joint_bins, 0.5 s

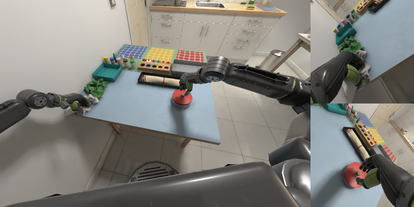R joints 81 63 -79 124 59 -72 54, 462 -220 118, -1 0 -100, 99 16 -1, 28, tips 15 25 125, 21 69 125, 4 69 125, -13 68 122, -27 71 109. L joints 60 73 -71 100 79 -45 3, 496 352 21, -1 -1 -100, -92 40 1, 32, tips 15 -24 124, 21 -70 125, 4 -70 126, -12 -71 121, -28 -73 109. Torso joints 336. Base. Camera 96 -10 517, 60 -9 -79, -14 -99 0

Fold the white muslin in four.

128 128 128 128 128 128 128 75 128 128 128 128 128 128 128 128 128 128 128 128 128 128 128 126 127 127 127 127 130 127 84 128 128 128 128 128 128 128 128 128 128 128 128 128 128 128 128 128 128 128
